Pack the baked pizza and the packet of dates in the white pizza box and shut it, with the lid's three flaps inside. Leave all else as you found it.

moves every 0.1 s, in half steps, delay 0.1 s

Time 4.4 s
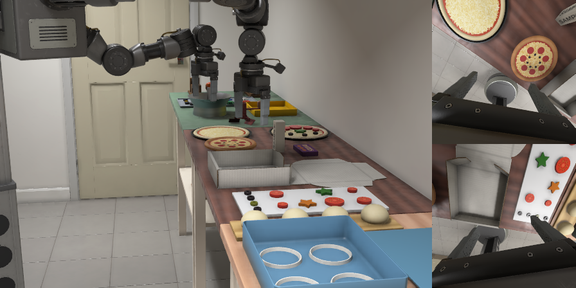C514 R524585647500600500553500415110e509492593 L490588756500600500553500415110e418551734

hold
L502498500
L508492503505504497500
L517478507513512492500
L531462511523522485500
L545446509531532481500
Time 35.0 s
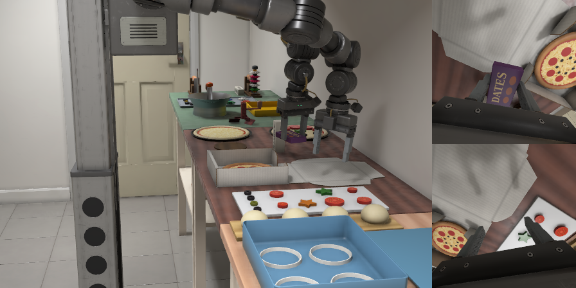C514 R582613654490600500576507435085e553515615 L560611702495599511408500461056e544513743

L420498429500482500500e500498449
L418500430500480502500e498498447
L421500435500480502500e495506443
L425504438500482500500
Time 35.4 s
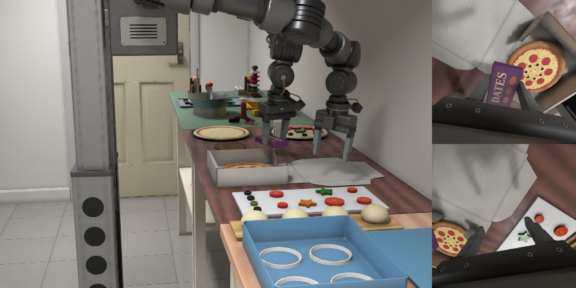C514 R582613654490600500576507435085e553515615 L543611688494599511414500449056e544512732

L432512443500484500500
L446528455500488500500
L466542470500492502500
L482556485
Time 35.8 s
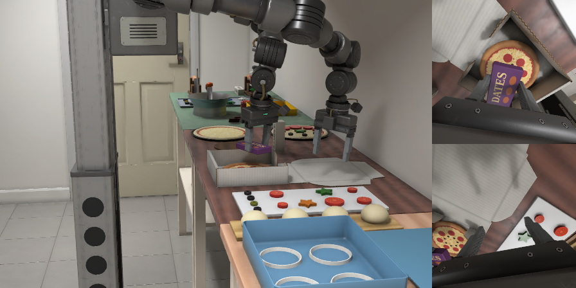C514 R582613654490600500576507435085e553515615 L530614676493599510420500440056e542517722

L495562495
L500554500
L500540500
L500524500
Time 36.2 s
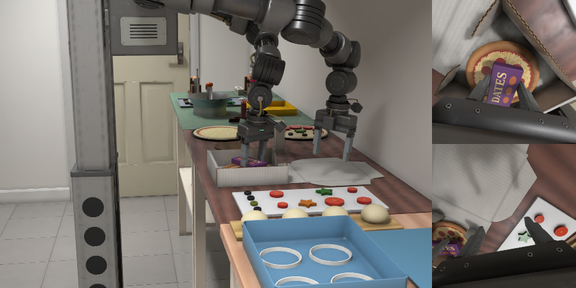C514 R582613654490600500576507435085e553515615 L527625674492599510421499438056e538526719

L500514500500500498518
hold
hold
L500500502
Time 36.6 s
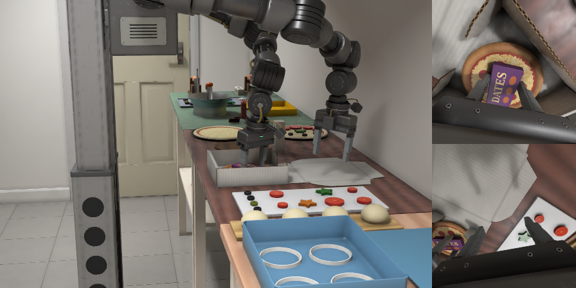C514 R582613654490600500576507435085e553515615 L527629674492599510421500439067e537529718

hold
hold
hold
L500488500
L500470500
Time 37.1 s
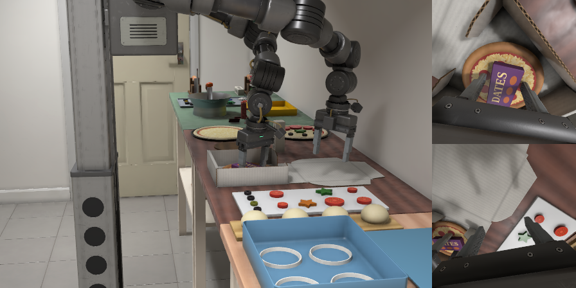C514 R582613654490600500576507435085e553515615 L527629674492599510421500439074e537529719

L500446500
L502430502500500500511
L513426510498498500500e525436520
L527434522498494500500e526432528
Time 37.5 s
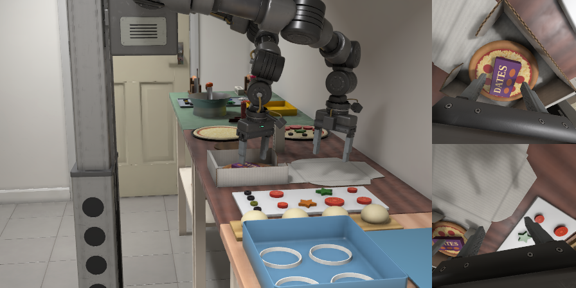C514 R582613654490600500576507435085e553515615 L528620674493599510421500438074e539523720

L544456539498490502500e521448546
L559480552498488502500
R502500500 L573498562496486501500
L579504567496486501500
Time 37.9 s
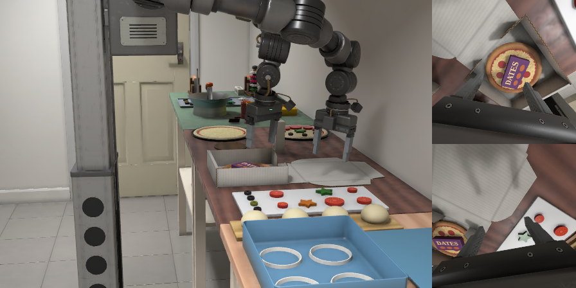C514 R582613654490600500576507435085e553515615 L536610681492599508425499434085e544513729

L578508569496484499500
L579508567496484499500
R500500498 L579508567494484499500
L577508567494486499500
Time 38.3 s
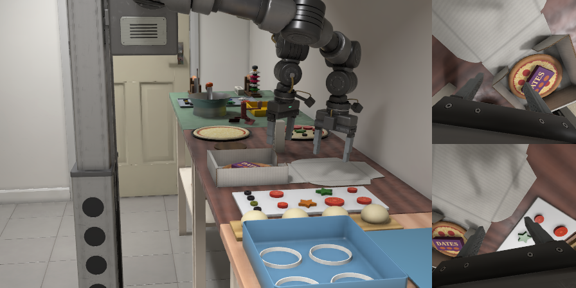C514 R582613654490600500576507435085e553515615 L552611695491600504433497426085e544512743

R500506498 L573512564496486499500
R500512500 L566518557496488499500
R500518498 L557522547498488500500
R500520498 L547524538498490500500
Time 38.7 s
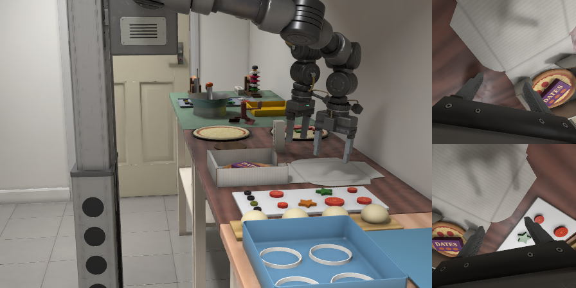C514 R582614654490600500576507435085e553515615 L566614708491600499440494420085e543512751

R500516498 L532520525
R500512500 L520514517
L509508507500498498500
hold
